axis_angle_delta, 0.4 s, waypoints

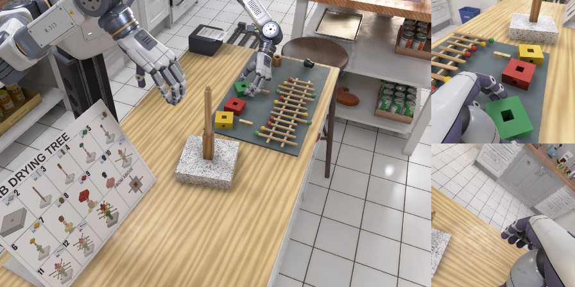R 680 -207 381, -1 0 -100, 95 32 -1, 80, tips 15 -1 124, 21 95 125, 4 94 125, -12 95 122, -28 94 107. L 516 304 31, -34 -52 -79, -84 54 0, 65, tips 15 -7 124, 23 -86 125, 6 -87 125, -10 -40 66, -22 -39 60. Base. Camera 1229 -622 882, -48 52 -70, 73 68 1

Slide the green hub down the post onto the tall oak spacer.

right position: 0.0 0.0 0.0; gripper: 8.1; thumb: 0.1 0.0 -0.1; index: 0.0 0.0 0.0; ring: 0.0 -0.1 0.0; little: 0.0 0.1 0.0
left position: 0.0 0.0 -0.1; gripper: 5.5; thumb: -0.1 -0.3 0.0; index: 0.0 0.4 0.0; middle: 0.0 0.9 0.0; ring: 0.0 0.0 0.0; little: 0.0 0.0 0.0
base: 0.0 0.0 0.0
